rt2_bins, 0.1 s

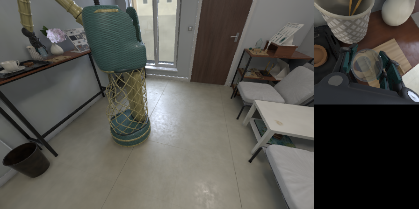R 571 -639 1106, -7 -57 -82, -99 10 1, 55. Base. Camera 389 1241 1409, -46 -66 -60, -81 58 -3

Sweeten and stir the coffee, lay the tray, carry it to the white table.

0 145 134 127 127 128 135 152 128 128 128
